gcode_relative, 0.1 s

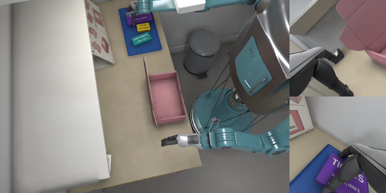R 548 -582 22, 22 -1 -98, 0 -100 1, 96, tips 15 -10 123, 21 102 126, 4 101 126. L 498 219 143, 34 -6 -94, -93 16 -34, 96, tips 15 12 123, 21 -106 124, 4 -106 125. Base. Camera 641 353 1135, -5 -35 -94, -98 21 -2

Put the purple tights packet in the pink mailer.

T1 G91 G1 X-0.1 Y0.3 Z9.7 A0.0 B0.0 C0.0 S80.8
T1 M100 (thumb) -0.2 1.1 0.3
T2 G91 G1 X0.0 Y0.0 Z0.0 A0.0 B0.0 C0.0 S95.6
